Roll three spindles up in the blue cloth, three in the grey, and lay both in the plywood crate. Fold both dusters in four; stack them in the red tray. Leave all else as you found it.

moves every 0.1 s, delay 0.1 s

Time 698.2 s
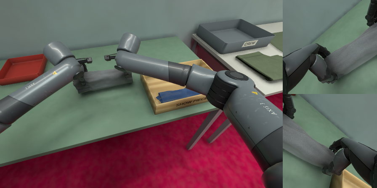C549 R479609387501600499474501597057t517510624i527584625m506583624r485577621e558565309 L428610374500600500526500404059t515492624i527417625m506416625r485423621e388579272 E500549

R501507496 L501507495
R503510491e508504499 L503509490
R504511488e512504498 L504511487
R504512486500499501500 L504511486
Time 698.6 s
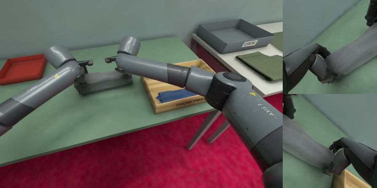C549 R479612387501600501473500596057t516510624i527584625m506583624r485577621e559566309 L428613372501600501527500404059t515492624i527417625m506416625r485423621e388581271 E500549

R504512486 L504511487
R504511487 L504511487
R504511487 L504511487
R504512487 L504511487
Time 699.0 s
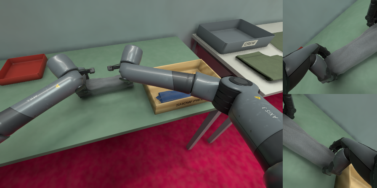C549 R480617381500600501472499596057t517510624i527584625m506583624r485577621e564569308 L430618367501600501527501404059t515492624i527417625m506416625r485423621e386583266 E500549

R503511487 L503511487
R504510487 L504510487
R504508487 L504508487
R504506487 L504506487
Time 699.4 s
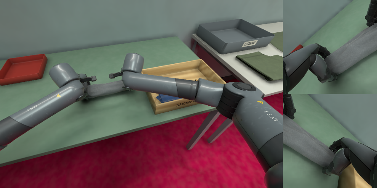C549 R482622375500600501472499596057t517510624i527584625m506583624r485577621e568573306 L431623361501600501527501404059t515492624i527417625m506416625r485423621e385585262 E500549

R503504487 L503505487e496498492
R503503487 L503504487
R504503487 L504503487
R504503488 L504502489
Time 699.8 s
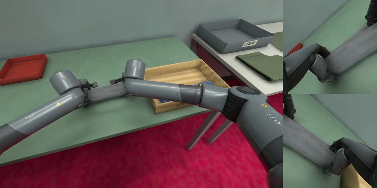C549 R483625370500600501472499596057t517510624i527584625m506583624r485577621e572575304 L433626355501600501527501404059t515492624i527417625m506416625r485423621e384585258 E500549

R503502490 L503501491
R502502493499500499500 L502501493
R501501496 L501501495
R500500498500500500500
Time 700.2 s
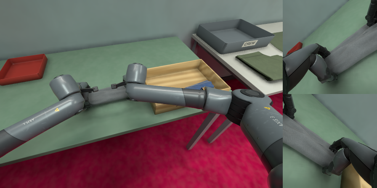C549 R485626365500600500472500596057t517510624i527584625m506583624r485577621e574576303 L434626351501600501527501404059t515492624i527417625m506416625r485423621e383585256 E500549

L500500500500499500500
hold
hold
hold
